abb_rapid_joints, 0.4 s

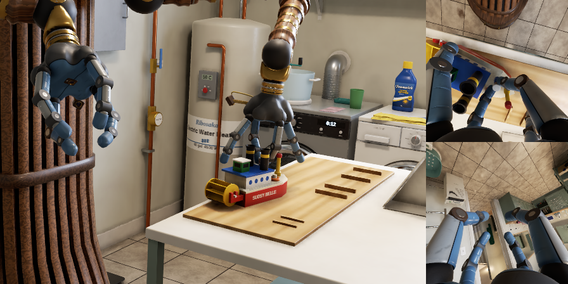R joints 97 93 -100 142 35 -75 63, 566 -543 279, 63 -39 -67, 74 3 68, 56, tips 0 -38 179, 38 0 179, 0 38 179, -38 0 179. L joints 46 99 -116 121 88 -59 41, 546 175 97, -5 -7 -100, -86 52 0, 10, tips 0 13 178, 115 0 177, 0 -16 178, -129 0 171. Torso joints 403. Base. Camera 1259 -1305 498, -49 84 -22, 86 52 6
T_ROB_R: MoveAbsJ [97.1,92.5,-100.2,141.7,34.7,-74.6,62.8], vmax, fine, tool0;
T_ROB_R: g_MoveTo 56.5;
T_ROB_R: Set_thumb [0.0,-38.3,179.2];
T_ROB_R: Set_index [37.8,-0.1,178.8];
T_ROB_R: Set_middle [0.3,37.8,178.6];
T_ROB_R: Set_ring [-37.7,-0.2,179.1];
T_ROB_L: MoveAbsJ [46.3,99.0,-116.3,120.9,88.3,-59.4,40.7], vmax, fine, tool0;
T_ROB_L: g_MoveTo 9.8;
T_ROB_L: Set_thumb [0.0,13.1,178.2];
T_ROB_L: Set_index [115.4,-0.2,177.3];
T_ROB_L: Set_middle [0.0,-16.3,178.2];
T_ROB_L: Set_ring [-129.0,0.1,171.1];
Set_torso [403.1];
Set_base [0.0,0.0,0.0];

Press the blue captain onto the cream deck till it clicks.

T_ROB_R: g_MoveTo 56.3;
T_ROB_R: Set_index [37.8,0.0,178.7];
T_ROB_R: Set_middle [0.3,37.9,178.6];
T_ROB_R: Set_ring [-37.5,-0.2,179.1];
T_ROB_L: MoveAbsJ [45.8,98.6,-117.5,120.3,87.6,-58.5,40.9], vmax, fine, tool0;
T_ROB_L: g_MoveTo 0.0;
T_ROB_L: Set_thumb [0.0,-0.6,170.4];
T_ROB_L: Set_index [115.3,-0.2,177.4];
T_ROB_L: Set_middle [0.0,3.4,166.3];
T_ROB_L: Set_ring [-129.2,0.1,171.1];
Set_base [0.0,-0.1,0.0];
